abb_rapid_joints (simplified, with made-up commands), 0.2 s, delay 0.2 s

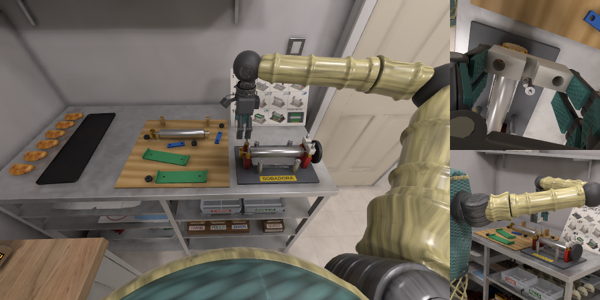R joints 111 60 76 120 -79 -89 -15, 629 -271 1057, 1 0 -100, 96 -29 1, 83. Torso joints 647. Base. Head -19 45. Camera 127 -28 1498, 66 -23 -71, -32 -95 0
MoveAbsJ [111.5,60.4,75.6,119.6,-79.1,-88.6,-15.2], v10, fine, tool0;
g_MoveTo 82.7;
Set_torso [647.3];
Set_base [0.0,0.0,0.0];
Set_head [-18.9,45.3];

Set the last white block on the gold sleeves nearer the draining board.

MoveAbsJ [111.8,65.5,74.8,123.3,-80.0,-89.5,-16.0], v150, fine, tool0;
g_MoveTo 74.2;
